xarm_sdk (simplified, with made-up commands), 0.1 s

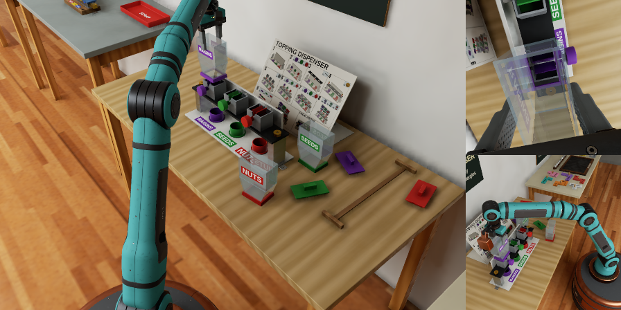R 674 558 335, 0 0 -100, -100 -7 0, 58. Base. Camera -52 -683 1000, 41 65 -64, 83 -56 -4
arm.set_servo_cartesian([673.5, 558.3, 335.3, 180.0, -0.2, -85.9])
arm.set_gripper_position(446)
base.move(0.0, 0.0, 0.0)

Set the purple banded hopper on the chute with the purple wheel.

arm.set_servo_cartesian([672.7, 557.7, 330.2, 180.0, 0.0, -85.8])
arm.set_gripper_position(368)
